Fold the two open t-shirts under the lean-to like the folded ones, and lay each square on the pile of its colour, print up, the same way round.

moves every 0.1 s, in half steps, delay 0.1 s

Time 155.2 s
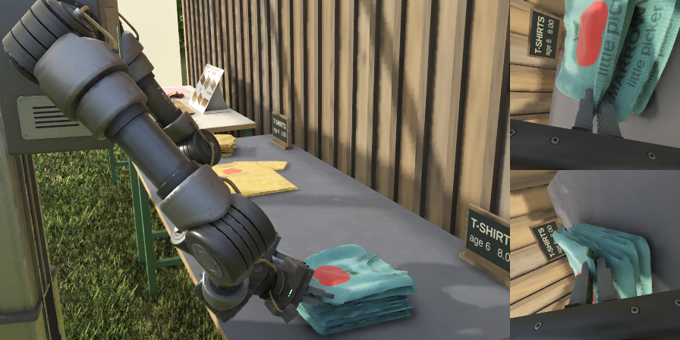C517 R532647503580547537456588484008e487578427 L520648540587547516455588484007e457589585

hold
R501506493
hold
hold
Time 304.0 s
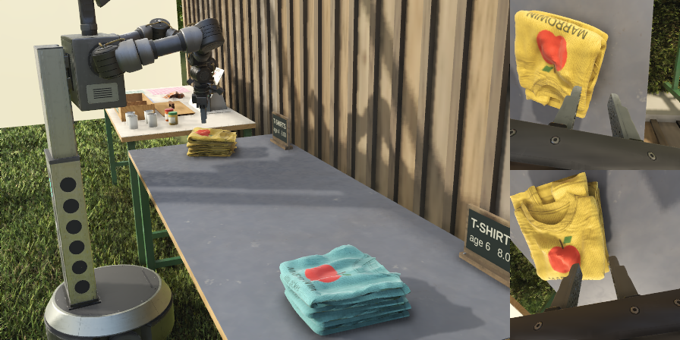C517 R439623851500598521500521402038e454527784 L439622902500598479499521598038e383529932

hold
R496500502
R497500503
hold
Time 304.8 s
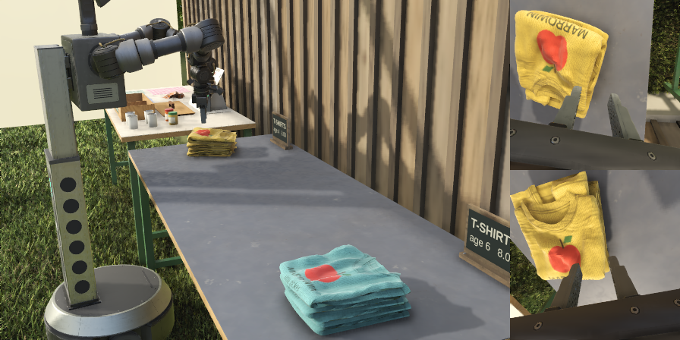C517 R438623852500598521501521402038e454527784 L439622902500598479499521598038e383529932

R457536536515500500500 L456538458485500500500
R460536534515500500487 L460536463484500498487
R467536529518500501500 L466536467485500500500
R473534522518500501494e503542503 L471534469483500501494
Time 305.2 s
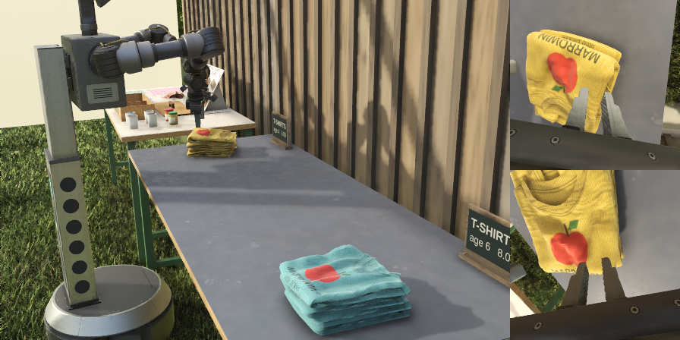C517 R430630859500595531501531405020e454534788 L430630894501595469499531595020e379535938

R478534516517500499500e504538498 L478532474483500501500
R483534511515500500500 L482534484485500500500
R490536507509500501500 L487536490489500500500
R494538502 L494538496496500500500
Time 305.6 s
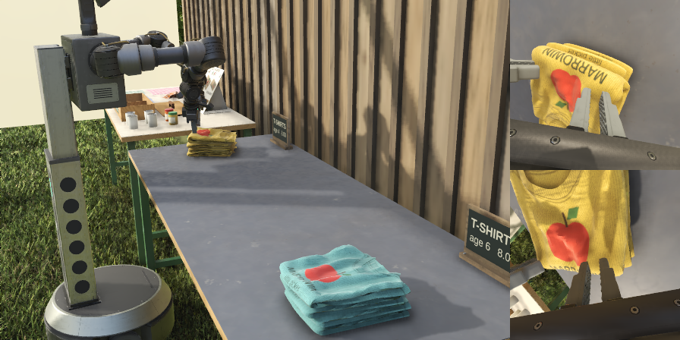C517 R426638862500591542501542409014e455545787 L426638889500591458499542591014e376545942

R496540500 L497540499
R495538498 L496538500
R497530499 L496530502
R497522499500500500497 L496522502
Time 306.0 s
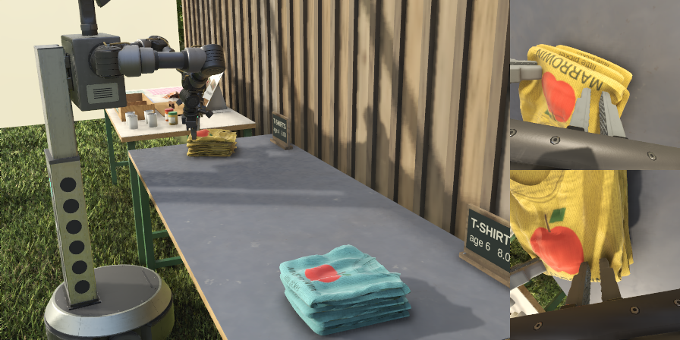C517 R425645862499591542501542409014e455550787 L425645889500591458499542591014e376549942

R497512499500500500493 L498512501
R500508500500500500493 L498506501
R505492502500500500510 L503494501
R510476502 L507478501
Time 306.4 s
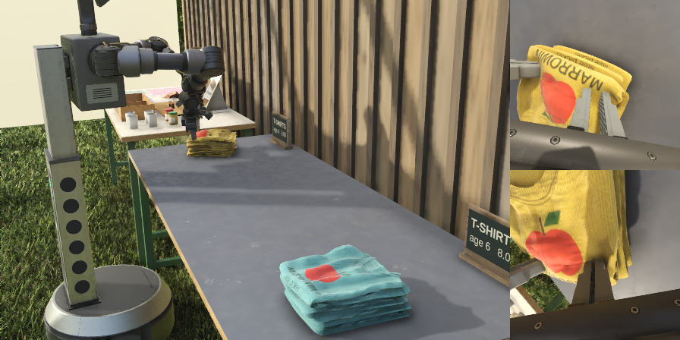C517 R425645862500591542501542409003e455552787 L425645889500591458499542591014e376550942

R516462502 L515464500
R522458500 L522458500
R532470497 L533468495
R542486495e507482480 L542484491e530484472
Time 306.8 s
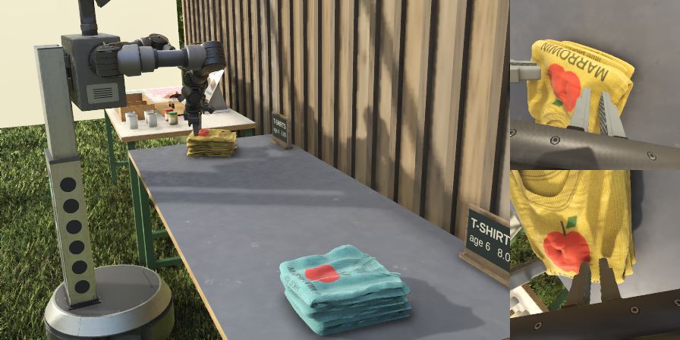C517 R428639862500591542501542409013e456547786 L428639889500591458499542591014e377547941

R546496496e507490482 L545496489
R543502495e506496484 L543502493
R530514498 L530514494
R515528500 L514528498
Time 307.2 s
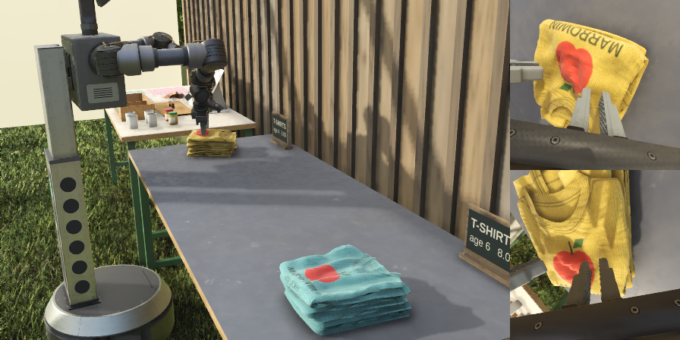C517 R437638861500591542501542409013e457545782 L437638887500591458499542591014e383545935

R507534501 L507534501
R504536500 L505536502
R504522498 L505522502
R500510496 L503510507
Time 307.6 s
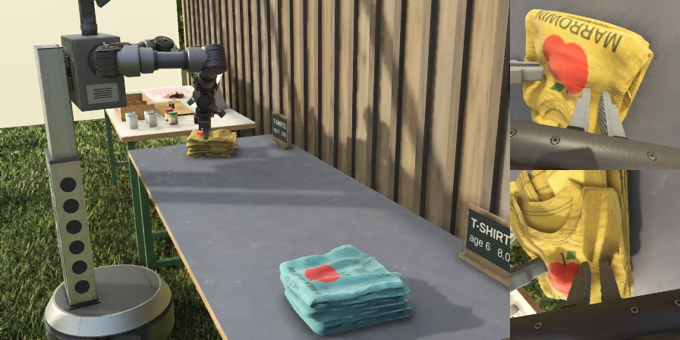C517 R439645861500591542501542409013e457550781 L439645887500591458499542591013e386550931

R502502495 L502504514
R502504495 L501506517
R504504494 L502504519
R504500494500500500504 L501502517500500500503
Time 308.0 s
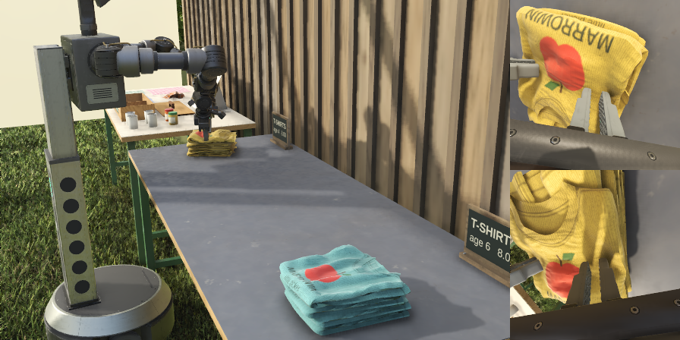C517 R439645860500591543501543409013e457551780 L439645889500591458499542591013e385550932

R504490494 L501492513
R503476497500500500506 L501478508502500499505
R503460497 L502462506
R503452497498500501508 L502452506500500500508
